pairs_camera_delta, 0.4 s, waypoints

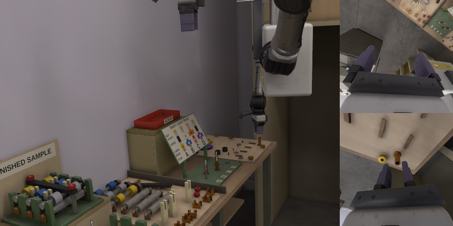R 517 105 2259, 7 97 23, -9 -23 97, 28. L 61 -266 1196, 7 97 24, 17 -24 95, 94. Base. Camera 756, -7 -97 -23

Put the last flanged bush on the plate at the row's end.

R: position x=+5 y=+43 z=+13 rotation rx=+0.1 ry=+0.1 rz=-0.1 | L: position x=+0 y=+0 z=+0 | base forward=+0 left=+0 turn_left=+0.0
